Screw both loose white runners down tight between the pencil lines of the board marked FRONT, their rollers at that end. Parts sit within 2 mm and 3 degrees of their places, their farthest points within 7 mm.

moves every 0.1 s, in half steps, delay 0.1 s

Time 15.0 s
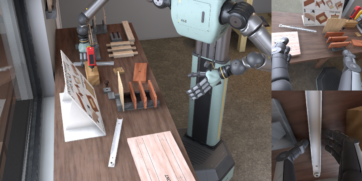C534 R409799789500600496506496400040t500470645i523528647m500528647r477528647e464676807 L560740621413548512508489599126t500576645i523426647m500426647r477426647e682735646

R502498501
hold
R502500501500502500500
R504502502500504500500
R504504502500504500500
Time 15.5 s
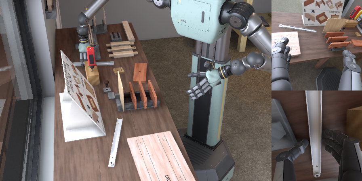C534 R409799790500600496505496400040t500470645i523528647m500528647r477528647e464676807 L560740621413548512508489599126t500576645i523426647m500426647r477426647e682735645

R504506502500504500500
R506508501500506500500
R506510501500506500500
hold
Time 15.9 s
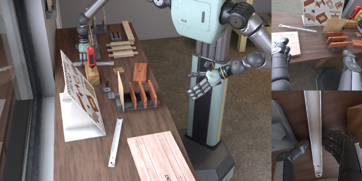C534 R409799790500600497501497400039t500471645i523528647m500528647r477528647e464676807 L560740621413548512508489599126t500576645i523426647m500426647r477426647e682735646

Rt500498501
hold
hold
R506502501t500502501i500496500m500496500r500496500
R506498501t500504501i500495500m500495500r500495500
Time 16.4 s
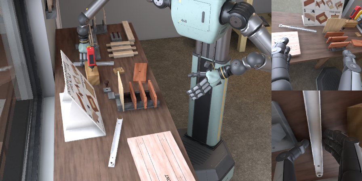C534 R409799790499600498500498400039t500471644i523528647m500528647r477528647e464676807 L560740621413548512508489599126t500576645i523426647m500426647r477426647e682735646

Ri500495500m500495500r500495500
R504498500t500505500i500495500m500495500r500495500
Rt500506500i500495500m500495500r500495500
Rt500506500i500495500m500495500r500495500
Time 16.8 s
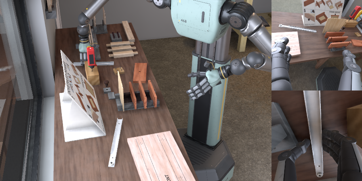C534 R410799790500600497500497400029t500475645i523522647m500521647r477521647e464675807 L560740621413548512508489599126t500576645i523426647m500426647r477426647e682735645

Rt500503500i500495500m500495500r500495500
Rt500503499i500499499m500499499r500499499
Rt500506498i500498499m500498499r500498499
Rt500509497i500497499m500497499r500497499
hold
Ri500496499m500496499r500496499
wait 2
R503480499
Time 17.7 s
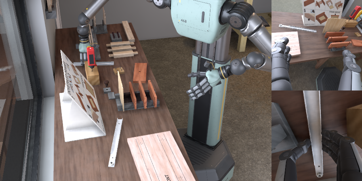C534 R410799790500600497500497400024t500478645i523519647m500519647r477519647e464675807 L560740621413548512508489599126t500576645i523426647m500426647r477426647e682735645

R503460499
R502442501e501438492
R506436501500498500500
R509426500500492500500
